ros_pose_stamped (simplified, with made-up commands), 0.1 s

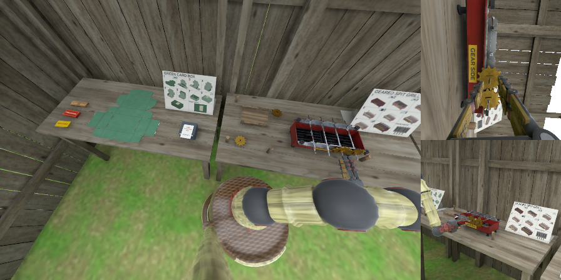R 162 -656 125, 93 -36 -2, 5 8 100, 36. Base. Camera 32 170 919, 46 -8 -88, -18 -98 0
pose: {position: {x: 0.1622, y: -0.6564, z: 0.1253}, orientation: {x: 0.569, y: 0.432, z: 0.368, w: 0.596}}
gripper: {position: 0.0358}
base: {forward: 0.0000, left: 0.0000, turn_left: 0.000}

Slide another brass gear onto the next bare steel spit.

pose: {position: {x: 0.1696, y: -0.6411, z: 0.1478}, orientation: {x: 0.606, y: 0.428, z: 0.369, w: 0.559}}
gripper: {position: 0.0439}
base: {forward: 0.0000, left: 0.0003, turn_left: 0.000}
